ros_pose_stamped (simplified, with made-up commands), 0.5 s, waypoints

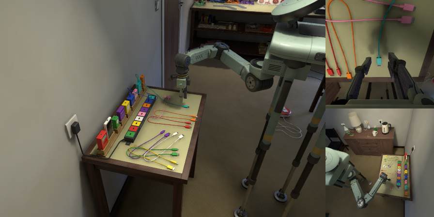R 624 111 63, -4 0 -100, 16 -99 -1, 44. Base. Camera 200 1275 872, 35 -73 -58, -90 -43 0
pose: {position: {x: 0.6239, y: 0.1106, z: 0.0628}, orientation: {x: -0.996, y: -0.082, z: 0.022, w: 0.001}}
gripper: {position: 0.0442}
base: {forward: 0.0000, left: 0.0000, turn_left: 0.000}

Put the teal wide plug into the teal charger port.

pose: {position: {x: 0.6178, y: 0.1117, z: 0.0334}, orientation: {x: -0.996, y: -0.087, z: 0.022, w: 0.001}}
gripper: {position: 0.0262}
base: {forward: 0.0000, left: 0.0001, turn_left: 0.000}
